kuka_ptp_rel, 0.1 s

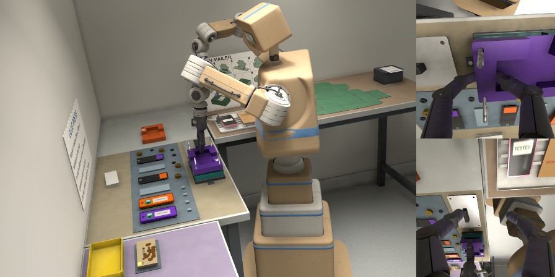R joints 143 43 -124 104 -73 44 -45, 372 -287 184, -6 23 -97, -97 -24 0, 68, tips 0 -43 146, 0 42 147. L joints 123 -9 -111 97 -67 21 125, 357 41 62, 10 8 -99, -34 94 4, 25, tips 0 21 146, 0 -20 145. Torso joints 397. Base. Camera -49 1670 810, 20 -90 -39, -98 -17 -12

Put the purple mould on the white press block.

R: GRIP(68.5)
L: PTP_REL {A1 -0.26, A2 -0.11, A3 -0.15, A4 -0.11, A5 0.08, A6 -0.23, A7 0.00}
L: GRIP(9.6)
